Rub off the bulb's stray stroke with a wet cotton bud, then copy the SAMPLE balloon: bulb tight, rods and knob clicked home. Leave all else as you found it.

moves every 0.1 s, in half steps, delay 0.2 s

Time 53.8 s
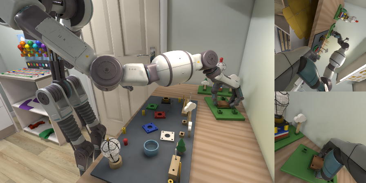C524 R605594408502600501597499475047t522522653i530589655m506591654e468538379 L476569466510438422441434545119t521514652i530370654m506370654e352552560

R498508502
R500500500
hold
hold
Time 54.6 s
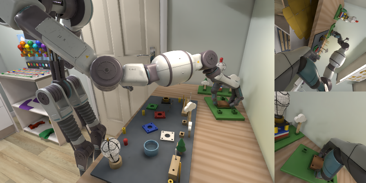C524 R605594408502600501597499475047t522522653i530589655m506591654e468538379 L476569466510438422441434545119t521514652i530370654m506370654e352552560

Rt500505500i500497500m500498500
Rt500499500i500501500m500500499
Rm500501500
Ri500501500m500501500
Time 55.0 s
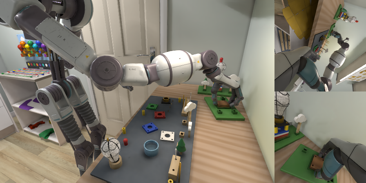C524 R605594408502600501597499475048t522521654i530590655m506592654e468538379 L476568466510438422441434545119t521514652i530370654m506370654e352552560

Rt500499500i500501500m500501500
Rt500498500i500502500m500502500
Rt500495500i500506500m500507500
Rt500494500i500510500m500509500
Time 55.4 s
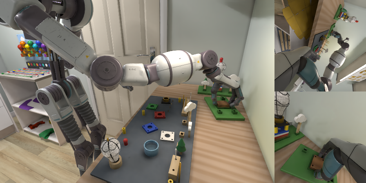C524 R605594408502600501597499475052t522520653i530591655m506593654e468538379 L476568466510438422441434545119t521514652i530370654m506370654e352552560

R500500502t500496500m500506500
hold
hold
hold
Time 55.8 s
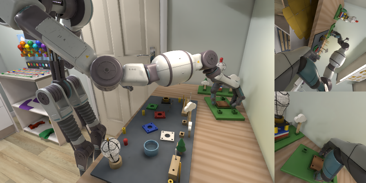C524 R605594408502600501597499475066t521514654i530601655m506601654e468538379 L476568466510438422441434545119t521514652i530370654m506370654e352552560

hold
hold
hold
hold
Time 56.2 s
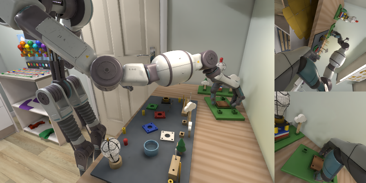C524 R605594408502600501597499475066t521514654i530601655m506601654e468538379 L476568466510438422441434545119t521514652i530370654m506370654e352552560

hold
hold
R500488500
R498472500
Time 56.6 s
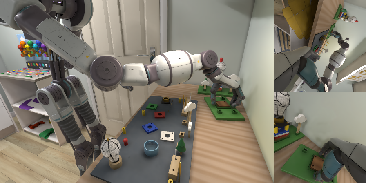C524 R605594408502600501597499475066t521514654i530601655m506601654e468538379 L476569466510438422441434545119t521514652i530370654m506370654e352552560

R496470501
R492482503
R491494505
hold
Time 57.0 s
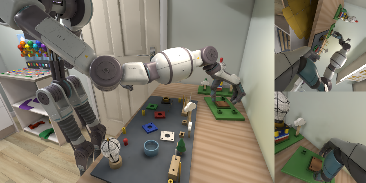C524 R604589409502600501597499475066t521514654i530601655m506601654e468538378 L476568466510438422441434546119t521514652i530370654m506370654e352553560

hold
hold
hold
Rt500496501i498506501m500491497
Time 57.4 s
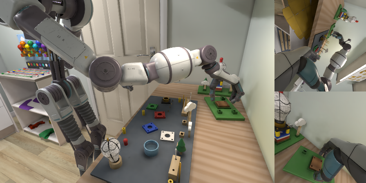C524 R604588409502600501597499475066t521514654i530601655m506601654e468538378 L476569466510438422441434545119t521514652i530370654m506370654e352552560

Rt500487501i496516501m501470482
Rt500479500i493523499m502458459
Rt500478498i493520497m502466452
Rt500485497i496511497m502484464
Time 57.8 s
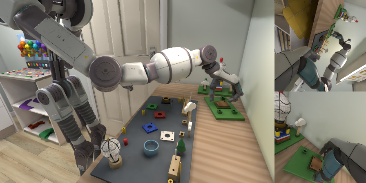C524 R604588409502600501597499475070t521506655i527613656m506579643e468538378 L476569466510438422441434545119t521514652i530370654m506370654e352552560

hold
Rm501498492
Ri500502499m500500494
hold
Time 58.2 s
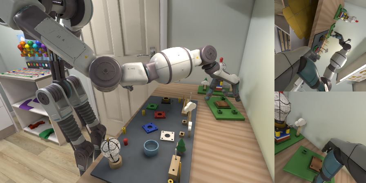C524 R604588409502600501597499475083t521487652i522627654m508554598e468538378 L476569466510438422441434545119t521514652i530370654m506370654e352552560

hold
hold
hold
hold
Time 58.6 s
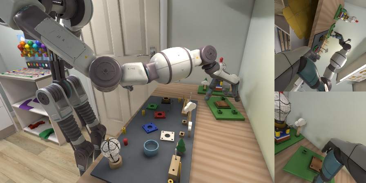C524 R604588409502600501597499475082t521487652i522625654m508554593e468538378 L476569466510438422441434545119t521514652i530370654m506370654e352552560

hold
hold
hold
hold
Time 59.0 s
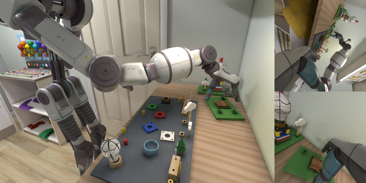C524 R604588409502600501597499475082t521487652i522625654m508554593e468538378 L476569466510438422441434545119t521514652i530370654m506370654e352552560

hold
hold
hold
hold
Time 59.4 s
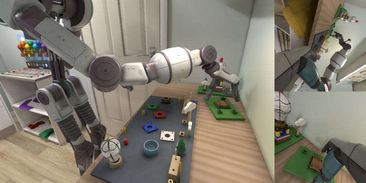C524 R604588409502600501597499475082t521487652i522625654m508554593e468538378 L476569466510438422441434545119t521514652i530370654m506370654e352552560

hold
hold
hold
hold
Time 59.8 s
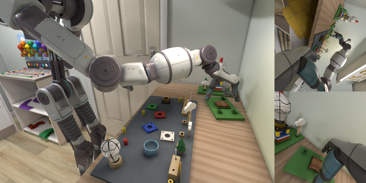C524 R604588409502600501597499475082t521487652i522625654m508554593e468538378 L476569466510438422441434545119t521514652i530370654m506370654e352552560

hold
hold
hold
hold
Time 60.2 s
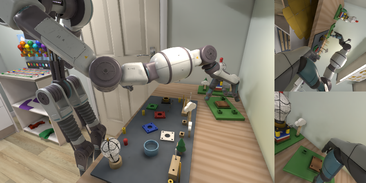C524 R604588409502600501597499475082t521487652i522625654m508554593e468538378 L476569466510438422441434545119t521514652i530370654m506370654e352552560

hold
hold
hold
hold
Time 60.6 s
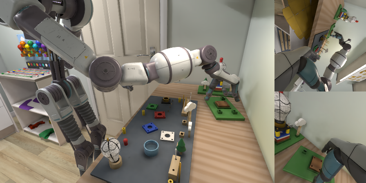C524 R604588409502600501597499475082t521487652i522625654m508554593e468538378 L476569466510438422441434545119t521514652i530370654m506370654e352552560

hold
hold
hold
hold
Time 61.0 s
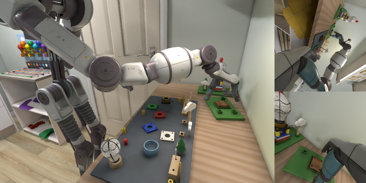C524 R604588409502600501597499475082t521487652i522625654m508554593e468538378 L476569466510438422441434545119t521514652i530370654m506370654e352552560

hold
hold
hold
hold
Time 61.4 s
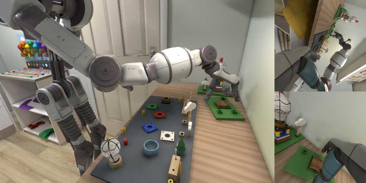C524 R604588409502600501597499475082t521487652i522625654m508554593e468538378 L476569466510438422441434545119t521514652i530370654m506370654e352552560

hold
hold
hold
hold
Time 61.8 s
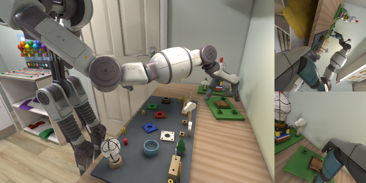C524 R604588409502600501597499475082t521487652i522625654m508554593e468538378 L476569466510438422441434545119t521514652i530370654m506370654e352552560

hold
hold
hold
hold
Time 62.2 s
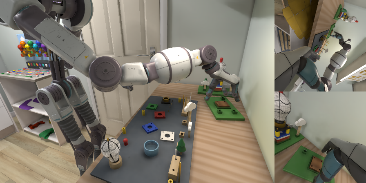C524 R604588409502600501597499475082t521487652i522625654m508554593e468538378 L476569466510438422441434545119t521514652i530370654m506370654e352552560

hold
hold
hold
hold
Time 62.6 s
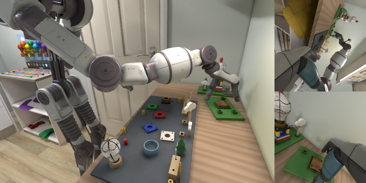C524 R604588409502600501597499475082t521487652i522625654m508554593e468538378 L476569466510438422441434545119t521514652i530370654m506370654e352552560

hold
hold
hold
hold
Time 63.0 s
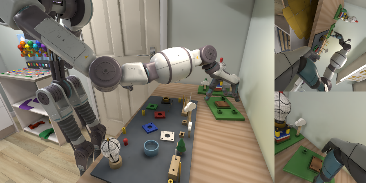C524 R604588409502600501597499475082t521487652i522625654m508554593e468538378 L476569466510438422441434545119t521514652i530370654m506370654e352552560

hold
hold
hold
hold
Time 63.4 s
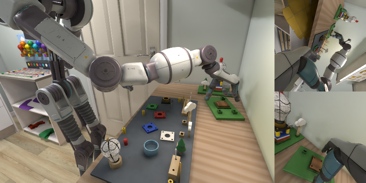C524 R604588409502600501597499475082t521487652i522625654m508554593e468538378 L476569466510438422441434545119t521514652i530370654m506370654e352552560

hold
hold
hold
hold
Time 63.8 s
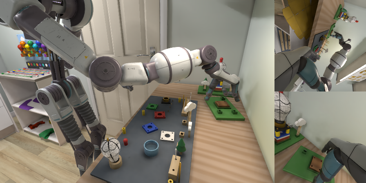C524 R604588409502600501597499475082t521487652i522625654m508554593e468538378 L476569466510438422441434545119t521514652i530370654m506370654e352552560

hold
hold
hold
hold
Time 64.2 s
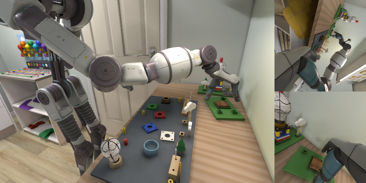C524 R604588409502600501597499475082t521487652i522625654m508554593e468538378 L476569466510438422441434545119t521514652i530370654m506370654e352552560

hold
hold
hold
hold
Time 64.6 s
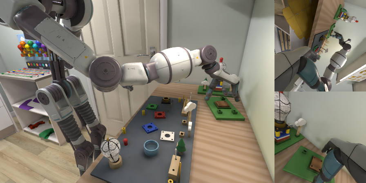C524 R604588409502600501597499475082t521487652i522625654m508554593e468538378 L476569466510438422441434545119t521514652i530370654m506370654e352552560

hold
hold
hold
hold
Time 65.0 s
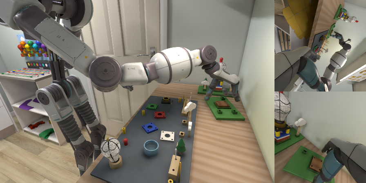C524 R604588409502600501597499475082t521487652i522625654m508554593e468538378 L476569466510438422441434545119t521514652i530370654m506370654e352552560

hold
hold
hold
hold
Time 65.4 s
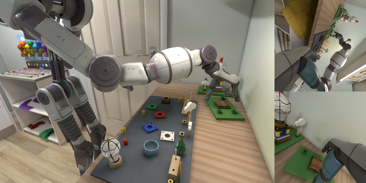C524 R604588409502600501597499475082t521487652i522625654m508554593e468538378 L476569466510438422441434545119t521514652i530370654m506370654e352552560

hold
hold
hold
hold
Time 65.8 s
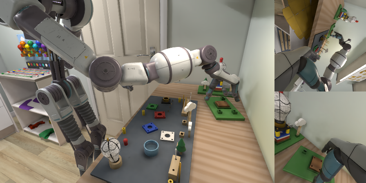C524 R604588409502600501597499475082t521487652i522625654m508554593e468538378 L476569466510438422441434545119t521514652i530370654m506370654e352552560

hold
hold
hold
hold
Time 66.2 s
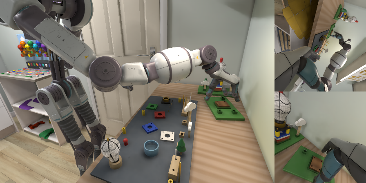C524 R604588409502600501597499475082t521487652i522625654m508554593e468538378 L476569466510438422441434545119t521514652i530370654m506370654e352552560

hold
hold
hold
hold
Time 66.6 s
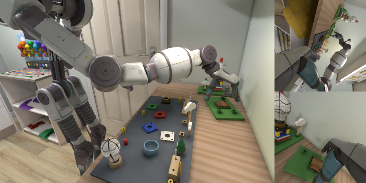C524 R604588409502600501597499475082t521487652i522625654m508554593e468538378 L476569466510438422441434545119t521514652i530370654m506370654e352552560

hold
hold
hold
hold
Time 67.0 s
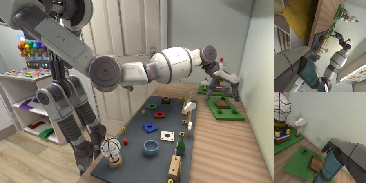C524 R604588409502600501597499475082t521487652i522625654m508554593e468538378 L476569466510438422441434545119t521514652i530370654m506370654e352552560

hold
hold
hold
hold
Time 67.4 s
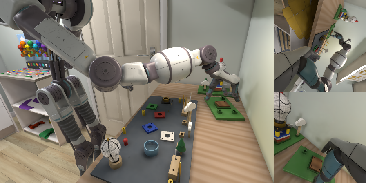C524 R604588409502600501597499475082t521487652i522625654m508554593e468538378 L476569466510438422441434545119t521514652i530370654m506370654e352552560

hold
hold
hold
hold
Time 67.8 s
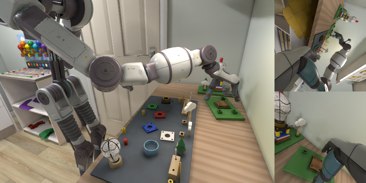C524 R604588409502600501597499475082t521487652i522625654m508554593e468538378 L476569466510438422441434545119t521514652i530370654m506370654e352552560

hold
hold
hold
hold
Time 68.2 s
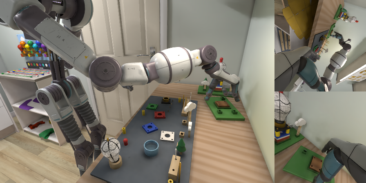C524 R604588409502600501597499475082t521487652i522625654m508554593e468538378 L476569466510438422441434545119t521514652i530370654m506370654e352552560

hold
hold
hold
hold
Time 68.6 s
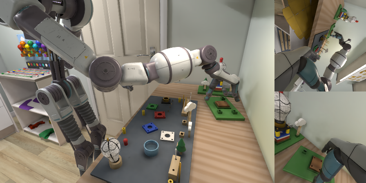C524 R604588409502600501597499475082t521487652i522625654m508554593e468538378 L476569466510438422441434545119t521514652i530370654m506370654e352552560

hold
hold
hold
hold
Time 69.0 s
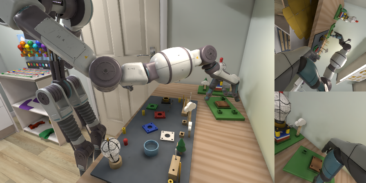C524 R604588409502600501597499475082t521487652i522625654m508554593e468538378 L476569466510438422441434545119t521514652i530370654m506370654e352552560

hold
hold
R480490499t500506501i499498500
R458478498t500510501i499495500
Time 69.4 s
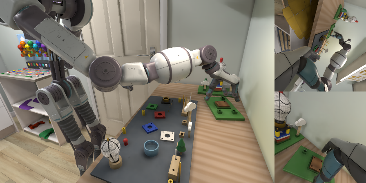C524 R604588409502600501597499475082t521487652i522625654m508554593e468538378 L476569466510438422441434545119t521514652i530370654m506370654e352552560

R444470496498498498500t500512501i499493500
R442468496t500511501i500494499
R442468498498498498500t500511500i500495498
R442470498t500511500i500494499
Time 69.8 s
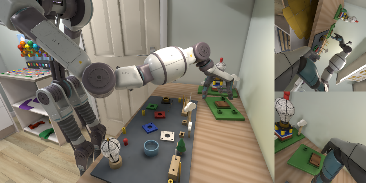C524 R595584409503600501597497476067t521498653i521616656m508554593e462543373 L476569466510438422441434545119t521514652i530370654m506370654e352552560

R440472498498500500500t500511500i500493500e462518465
R438472498498500500500t500511500i500491500e464516465
R438474498t500511500i500489500e462516469
R438476498500498500500t500510500i500489500e462518471
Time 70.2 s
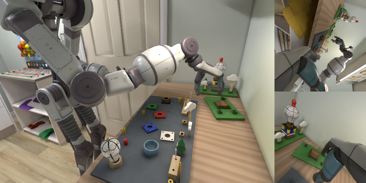C524 R583578409505600499597495476049t521511653i521607655m508554593e454548366 L476569466510438422441434546119t521514652i530370654m506370654e352552560

R438478498500498498500t500509500i500489500e460516470
R436482497t500509500i501489500
R436480497498500500500t500509500i501489500
R438484498498500500500t500509500i501489500
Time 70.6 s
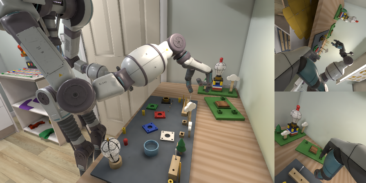C524 R570573408507600499597493477030t521523653i521594655m508554593e445551360 L476569466510438422441434545119t521514652i530370654m506370654e352552560

R448498499498498500500t500510500
R462514497t500503500i501495500
R480526499500500500500t500504500i500496500
R492530499t500501500i500498500
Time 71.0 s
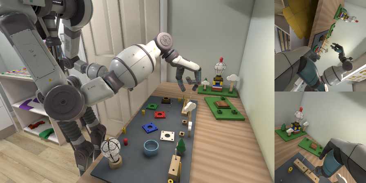C524 R558571408508600498597492478013t521534653i523582655m508554593e437555355 L476569466510438422441434545119t521514652i530370654m506370654e352552560

R498520500t501505499i501494499m500500498
Rt500502500i500499500m500500499
R500500500t500504499i500497499
Rt499500500i500502500m500500501
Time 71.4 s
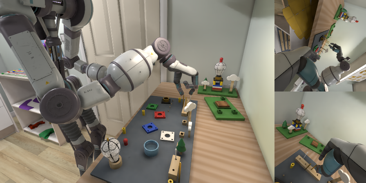C524 R557575408508600498597491478008t522537653i524577655m508554592e433557355 L476569466510438422441434545119t521514652i530370654m506370654e352552560

hold
hold
R500516502
R502530502
